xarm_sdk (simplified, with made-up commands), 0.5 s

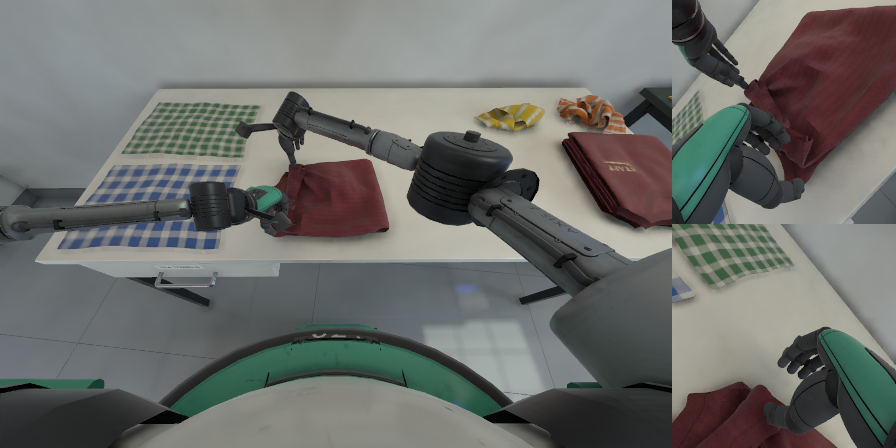R 620 133 854, 1 -1 -100, 95 30 0, 45, tips 15 16 124, 21 77 125, 4 77 125, -13 77 122, -28 79 109. L 396 144 850, -1 0 -100, -96 29 1, 45, tips 15 -17 125, 21 -77 125, 4 -77 125, -13 -77 122, -28 -79 110. Base. Head 0 54. Camera 108 0 1322, 51 0 -86, 0 -100 0
right.set_servo_cartesian([619.9, 133.3, 854.2, 179.7, 0.4, 107.3])
right.set_gripper_position(403)
right.move_thumb(15.0, 16.4, 124.1)
right.move_index(21.0, 76.8, 125.2)
right.move_middle(4.2, 77.0, 125.4)
right.move_ring(-12.5, 76.9, 121.9)
right.move_little(-27.6, 79.3, 109.4)
left.set_servo_cartesian([396.1, 143.6, 850.3, 179.6, 0.0, -106.7])
left.set_gripper_position(402)
left.move_thumb(15.2, -16.9, 124.6)
left.move_index(21.0, -77.3, 125.4)
left.move_middle(3.9, -77.4, 125.4)
left.move_ring(-12.7, -77.1, 122.0)
left.move_little(-27.7, -79.1, 109.7)
base.move(0.0, 0.0, 0.0)
head.move(0.0, 54.5)

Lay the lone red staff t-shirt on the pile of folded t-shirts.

right.set_servo_cartesian([621.7, 121.8, 867.4, 179.8, 0.4, 109.7])
right.set_gripper_position(401)
right.move_thumb(14.9, 16.2, 124.2)
right.move_index(20.8, 77.2, 125.3)
right.move_middle(4.1, 77.3, 125.1)
right.move_ring(-12.5, 77.0, 121.9)
right.move_little(-27.4, 78.4, 109.5)
left.set_servo_cartesian([403.1, 149.9, 863.6, 180.4, 0.2, -103.4])
left.set_gripper_position(401)
left.move_thumb(15.1, -16.3, 124.8)
left.move_index(20.5, -78.0, 125.3)
left.move_middle(4.0, -77.7, 124.9)
left.move_ring(-12.6, -77.2, 122.0)
left.move_little(-27.7, -79.2, 109.7)
